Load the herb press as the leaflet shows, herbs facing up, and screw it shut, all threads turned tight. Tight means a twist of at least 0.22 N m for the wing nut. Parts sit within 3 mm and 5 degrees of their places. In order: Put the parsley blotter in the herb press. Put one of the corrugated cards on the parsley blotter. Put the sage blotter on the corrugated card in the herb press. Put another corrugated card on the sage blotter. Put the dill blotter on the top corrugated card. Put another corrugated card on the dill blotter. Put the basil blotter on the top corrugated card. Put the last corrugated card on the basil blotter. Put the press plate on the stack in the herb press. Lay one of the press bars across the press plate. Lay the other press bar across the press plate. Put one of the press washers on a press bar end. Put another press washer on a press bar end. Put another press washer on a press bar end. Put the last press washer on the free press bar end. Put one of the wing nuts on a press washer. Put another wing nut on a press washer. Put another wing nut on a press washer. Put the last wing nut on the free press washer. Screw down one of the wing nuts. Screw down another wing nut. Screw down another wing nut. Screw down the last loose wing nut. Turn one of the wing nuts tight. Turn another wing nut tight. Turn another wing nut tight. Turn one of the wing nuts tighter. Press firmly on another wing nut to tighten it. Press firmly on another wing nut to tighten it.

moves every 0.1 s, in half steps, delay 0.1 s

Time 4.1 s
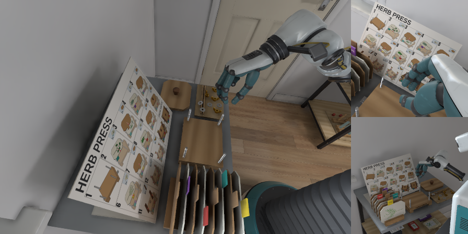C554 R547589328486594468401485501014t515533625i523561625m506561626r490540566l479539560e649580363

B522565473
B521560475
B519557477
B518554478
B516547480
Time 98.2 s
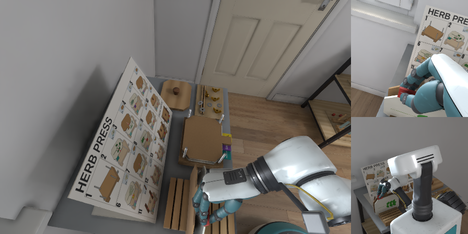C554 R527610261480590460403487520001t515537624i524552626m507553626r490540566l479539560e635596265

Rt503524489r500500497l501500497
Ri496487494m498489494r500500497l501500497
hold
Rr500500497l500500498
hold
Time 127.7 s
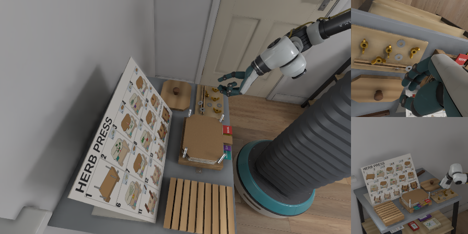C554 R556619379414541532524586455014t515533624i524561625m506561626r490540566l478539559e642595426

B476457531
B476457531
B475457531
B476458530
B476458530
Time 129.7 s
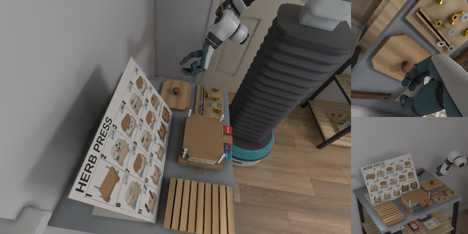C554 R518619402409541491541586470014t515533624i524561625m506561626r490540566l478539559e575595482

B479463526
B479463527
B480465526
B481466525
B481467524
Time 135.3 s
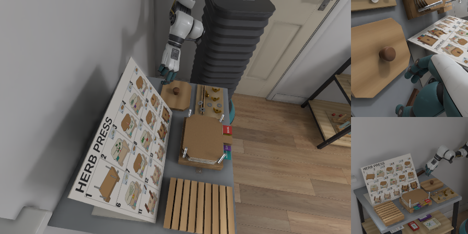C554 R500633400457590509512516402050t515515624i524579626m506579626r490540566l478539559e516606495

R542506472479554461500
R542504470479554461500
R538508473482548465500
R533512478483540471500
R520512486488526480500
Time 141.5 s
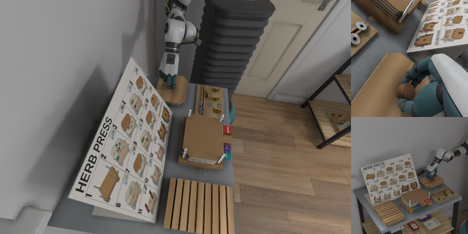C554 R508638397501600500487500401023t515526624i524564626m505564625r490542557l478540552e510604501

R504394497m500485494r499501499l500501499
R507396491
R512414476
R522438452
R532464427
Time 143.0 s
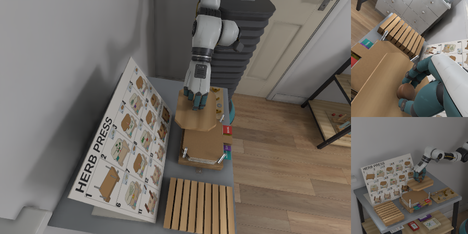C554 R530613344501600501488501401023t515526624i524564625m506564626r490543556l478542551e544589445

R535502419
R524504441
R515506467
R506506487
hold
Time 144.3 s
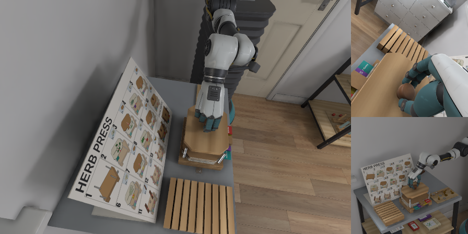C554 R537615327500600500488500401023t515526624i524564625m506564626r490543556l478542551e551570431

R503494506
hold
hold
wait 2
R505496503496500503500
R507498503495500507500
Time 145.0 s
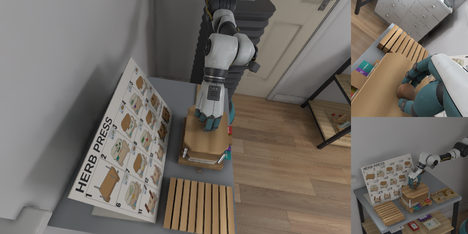C554 R537615328500600500488500401023t515526624i524564625m506564626r490543556l478542551e551570431

hold
R505498503
R503500504
R503504504
R503506504
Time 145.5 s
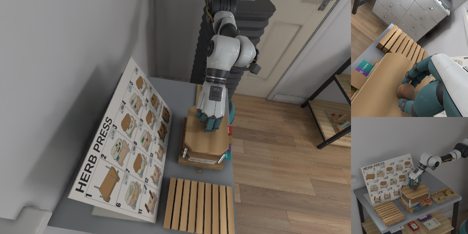C554 R537616328497600498488498401023t515526624i524564625m506564626r490543556l478542551e552572432

R502506502
R502506502
R502506502
R503506504
R501506504
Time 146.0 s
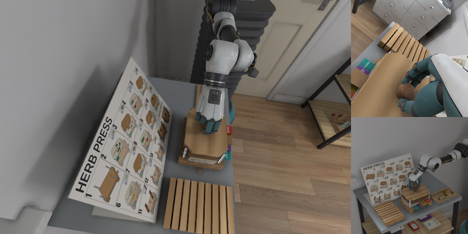C554 R537620327497600498488498401023t515526624i524564625m506564626r490543556l478542551e552572432

R501506504
R501506504
R503506504
R503506504
R503506504
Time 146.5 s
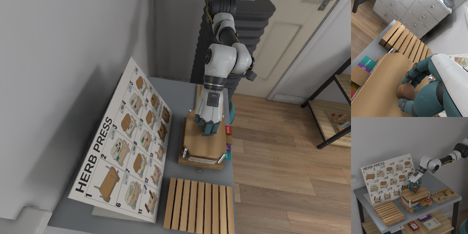C554 R537623328497600498488498401023t515526624i524564625m506564626r490543556l478542551e552572432

R502504502
R502506502
R503504504
R503506504
R503506504
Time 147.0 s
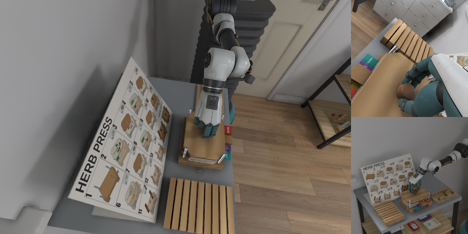C554 R537626328497600498488498401023t515526624i524564625m506564626r490543556l478542551e552572432

hold
R501496504
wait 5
R501496504
hold
hold
R503498504t501516496i499492498m500492497
Rt500499500i500499500m500499500
Rt500498500i500502500m500502500
Rt500496500i500504500m500504500
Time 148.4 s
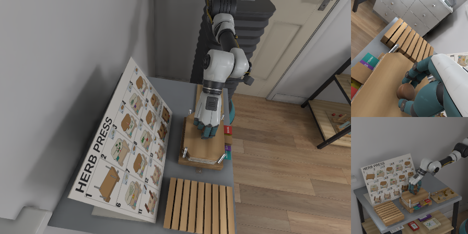C554 R537627328497600498488498401024t515525624i524564626m506564626r490543556l478542551e552572432

Rt500492500i500511500m500512500r500499502l500499501
Rt500491500i499512500m500513499r501497503l501497503
Rt500496500i499507500m500507499r500498506l501498505
Rr500499504l501499503
Rr500500503l500500502
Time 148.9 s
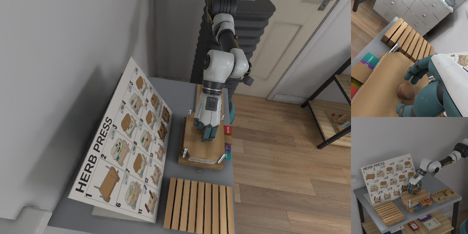C554 R537627328497600498488498401046t514516624i523577626m506577625r490540560l478539554e552572432

Rt500501500r500500502l500500502
R500496502m501499500r500500502
Rr500500502l501500502
Rr500500502l501500502
Rr500500502
Rl500500502
Rl500500501
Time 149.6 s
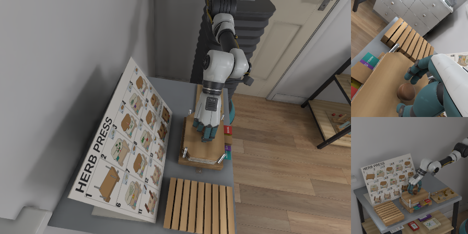C554 R537627328497600498488498401044t515517624i523577626m507576625r490540566l479539559e552571431

hold
R503492504
R503482504
R501468508500502500500
R498450513500506500500
R493442528504516499500
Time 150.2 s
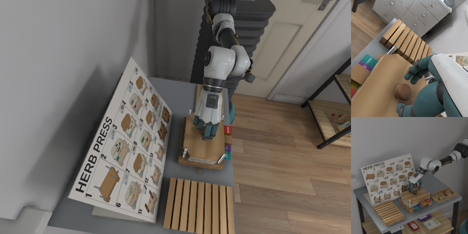C554 R537623328497600498487498401044t515517624i523577626m507576625r490540566l479539560e552573432

R484444549508528499500
R474464574512540498500
R467492591512550498500
R463516604510556498500
R462532610508558499500
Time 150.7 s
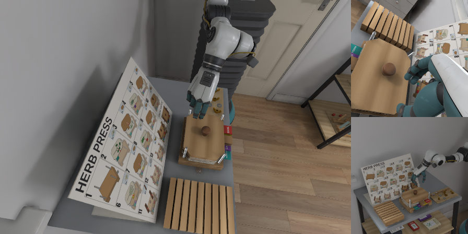C554 R531616344500600506457505410044t515517624i523577626m507576625r490540566l479539560e552583439

R463536612506558501500
R465536612503558504500
R467532613501558504500
R470528617499560504500
R468524617495558505500
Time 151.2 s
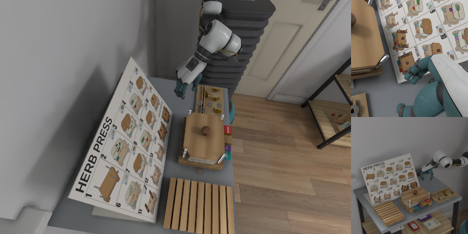C554 R522624372503600507419506442044t515517624i523577626m507576625r490540566l479539560e551599457

R467520613493556505500
R454516599495548505500
R436512578497534505500
R414514554499522504500
R396514532
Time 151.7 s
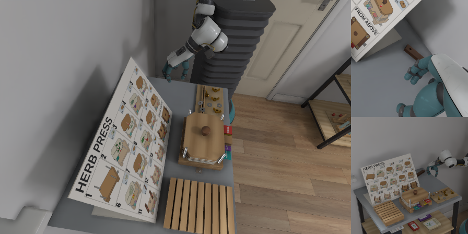C554 R510629396500600500402501478044t515517624i523577626m507576625r490540566l479539560e545609475

R386514520
R383512514
R384514512
R388518509
R399526503
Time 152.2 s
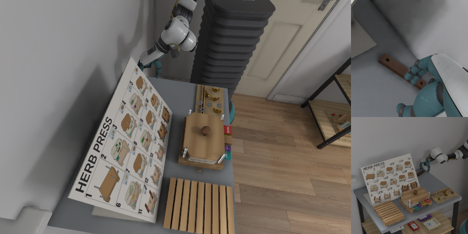C554 R480634401500600501402500481044t515517624i523577626m507576625r490540566l479539560e518604483

R418538496
R444540492
R470532493
R489518496
R500508498
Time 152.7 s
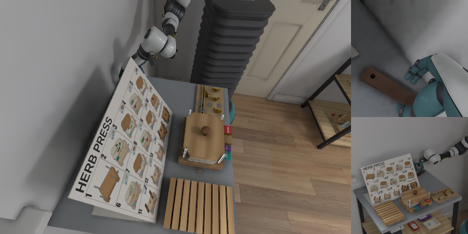C554 R464643400500600501402500481044t515517624i523577626m507576625r490540566l479539560e508599483

hold
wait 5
R502496500
R504496497
hold
hold
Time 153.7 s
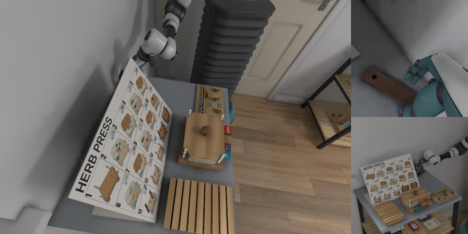C554 R464644399500600501402500481044t515517624i523577626m507576625r490540566l479539560e509599483

hold
R500504500498500500500
R500512500
R500518500
R502518500
R502516500
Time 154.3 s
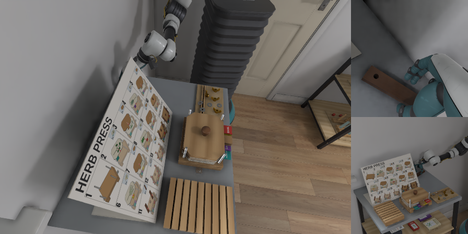C554 R464647399500600500402500481044t515517624i523577626m507576625r490540566l479539560e509600482

R502512502
hold
R502500502
hold
hold
hold
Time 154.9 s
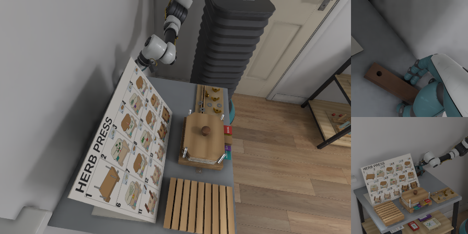C554 R464650399500600500402500481044t515517624i523577626m507576625r490540566l479539560e511600482

Rt500505500i500494500m500495500
hold
Ri500494500m500495500
Rt500504500i500494500m500495500
Rt500504500i500494500m500495500
Rt500504500i500494499m500495500
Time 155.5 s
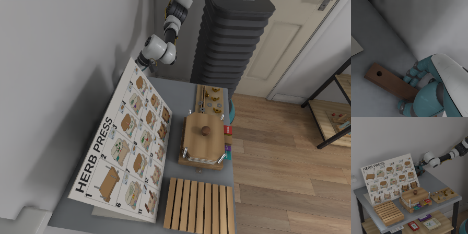C554 R464650399500600500402500481030t515523624i523568626m507569625r490540566l479539560e511600482

Rt500504500i500493499m500495500
Rt500499500i500499500m500495500
Rt501505499i500498499m500499499
Rt502516496i499494498m499495498r500501498l500501498
Rt503525493i499490497m499492496r500500497l501500497
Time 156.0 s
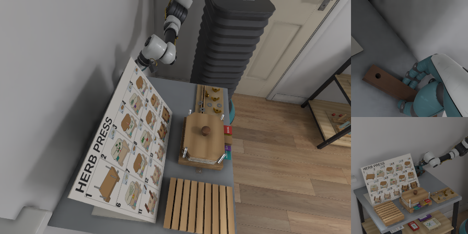C554 R464650399500600500402500481025t515524624i524564625m507564625r490540566l479539559e511600482

Rt502526491i498488496m499489495r500500497l501501497
Rt502525492i498486496m499488495r500500497l501501498
Rr500500497l501500498
Rm500488495r500500497l500500498
Rr500500497l500500498
hold
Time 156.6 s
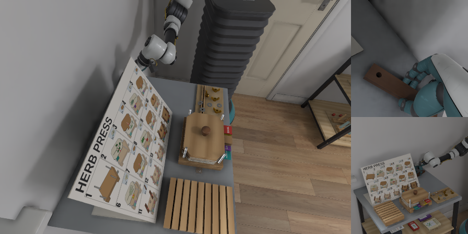C554 R464650399500600500402500481022t515527624i523564625m506564625r490540560l479540555e511600482

Rr500501497l500501498
R500490502
R502482502
R509466505r499501499l500501499
R522452508
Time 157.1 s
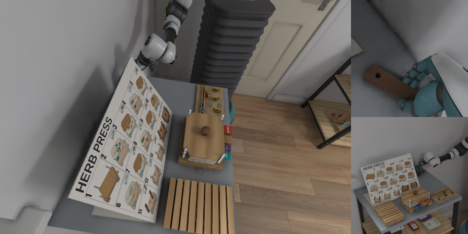C554 R464649399500600500402500481022t515527624i524564626m507564625r490541557l478541552e510600482

R544444511
R567446511r500502499l500500499
R588458505
R601470497
R608478489
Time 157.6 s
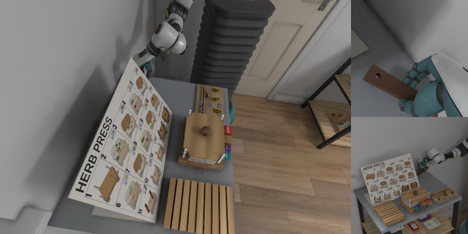C554 R476637401499600500402499481022t515527624i524564626m507564625r490543556l478542551e513603485

R611480487
R611482487
R607482487500498500500
R600480479502492498500
R590478468503484495500
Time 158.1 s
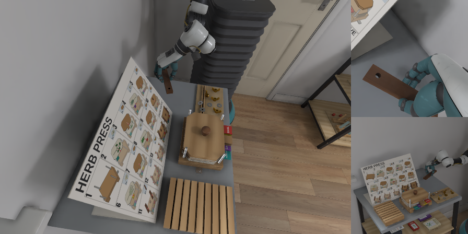C554 R504633398499600500402499481022t515527624i524564626m507564625r490543556l478542551e538609479

R570474449505470493500
R553470432505458493500
R541466420505448491500
R538468416505446491500
R538468416503444493500
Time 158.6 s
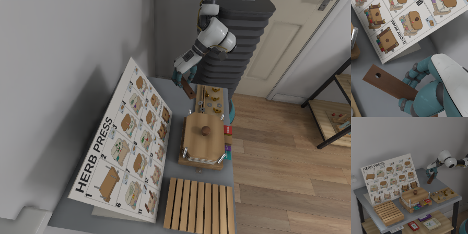C554 R521626383504600505412506453022t515527624i524564626m507564625r490543556l478542551e551605467

R540470416501442496500
R541474418497440496500
R540478416494440499500
R541482418490442500500
R543486419490444502500
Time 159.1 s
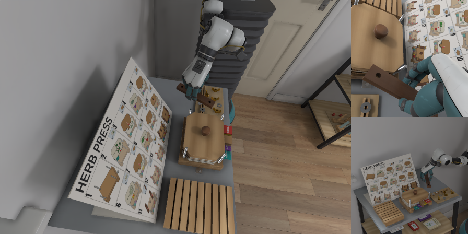C554 R531620362504600508446509416022t515527624i524564626m507564625r490543556l478542551e551597453

R537494431488452502500
R532500442488460502500
R520504464490474502500
R511504482494486501500
R505502495496494501500
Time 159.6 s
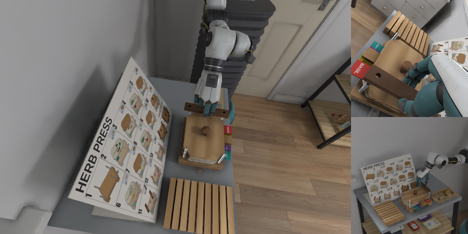C554 R539620344500600501482501402022t515527624i524564626m507564625r490543556l478542551e552589445

hold
R502498502
hold
hold
hold
